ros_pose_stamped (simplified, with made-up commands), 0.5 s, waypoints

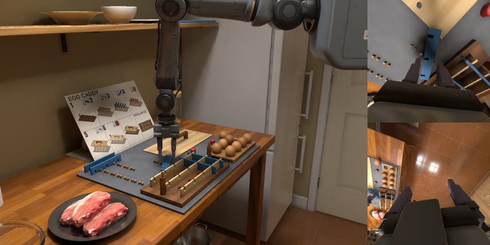R 390 -29 443, 0 0 -100, 0 -100 0, 94. L 148 627 61, -5 1 -100, 1 -100 -1, 41. Base. Camera -1011 487 559, 95 6 -30, 6 -100 -1
right_pose: {position: {x: 0.3905, y: -0.0291, z: 0.4434}, orientation: {x: 1.000, y: 0.000, z: 0.000, w: 0.000}}
right_gripper: {position: 0.0940}
left_pose: {position: {x: 0.1484, y: 0.6275, z: 0.0612}, orientation: {x: -1.000, y: -0.004, z: 0.023, w: 0.005}}
left_gripper: {position: 0.0412}
base: {forward: 0.0000, left: 0.0000, turn_left: 0.000}

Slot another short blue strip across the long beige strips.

right_pose: {position: {x: 0.3904, y: -0.0290, z: 0.4433}, orientation: {x: 1.000, y: 0.000, z: 0.000, w: 0.000}}
left_pose: {position: {x: 0.1509, y: 0.6287, z: 0.0328}, orientation: {x: -1.000, y: 0.003, z: 0.022, w: 0.010}}
base: {forward: 0.0000, left: 0.0001, turn_left: 0.000}
